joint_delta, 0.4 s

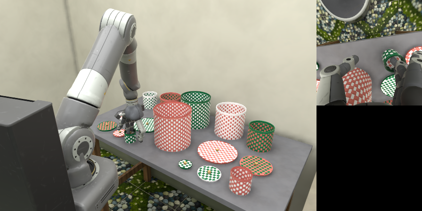R joints 10 40 24 106 -40 49 -43, 577 70 76, -3 -5 -100, 50 87 -6, 92, tips 0 -42 176, 30 120 161, 0 73 178, -30 91 178. Torso joints 774. Base. Camera -372 -455 718, 84 35 -41, 37 -93 -3

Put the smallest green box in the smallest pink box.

R499503498501499494503499t500500500i500505495m500500500r500501500
